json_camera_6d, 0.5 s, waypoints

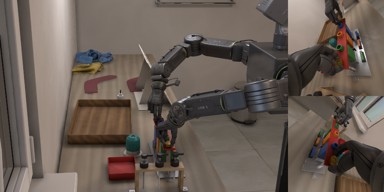R 63 88 1756, -1 94 35, -22 34 -91, 38, tips 13 14 105, 20 65 105, 5 65 105, -8 34 56, -18 33 51. L 89 177 1520, -1 94 34, 59 28 -76, 17, tips 18 -24 104, 22 -56 106, 5 -50 104, -8 -33 50, -18 -33 45. Base. Camera 835, 2 -94 -35
{"right": {"position": [0.063, 0.088, 1.756], "rotation": [0.976, 0.089, -0.200, -0.218, 0.339, -0.915], "gripper": 0.038, "thumb": [0.013, 0.014, 0.105], "index": [0.020, 0.065, 0.105], "middle": [0.005, 0.065, 0.105], "ring": [-0.008, 0.034, 0.056], "little": [-0.018, 0.033, 0.051]}, "left": {"position": [0.089, 0.177, 1.520], "rotation": [0.808, -0.189, 0.559, 0.590, 0.277, -0.759], "gripper": 0.017, "thumb": [0.018, -0.024, 0.104], "index": [0.022, -0.056, 0.106], "middle": [0.005, -0.050, 0.104], "ring": [-0.008, -0.033, 0.050], "little": [-0.018, -0.033, 0.045]}, "base": [0.000, 0.000, 0.000]}

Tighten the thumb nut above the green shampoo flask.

{"right": {"position": [0.063, 0.088, 1.756], "rotation": [0.976, 0.089, -0.200, -0.218, 0.339, -0.915], "gripper": 0.038, "thumb": [0.013, 0.014, 0.105], "index": [0.020, 0.064, 0.105], "middle": [0.005, 0.064, 0.105], "ring": [-0.009, 0.034, 0.056], "little": [-0.018, 0.033, 0.051]}, "left": {"position": [0.090, 0.174, 1.523], "rotation": [0.938, 0.131, -0.322, -0.347, 0.323, -0.880], "gripper": 0.000, "thumb": [0.009, -0.046, 0.096], "index": [0.018, -0.041, 0.100], "middle": [0.005, -0.043, 0.101], "ring": [-0.008, -0.034, 0.048], "little": [-0.018, -0.035, 0.043]}, "base": [0.000, 0.000, 0.000]}
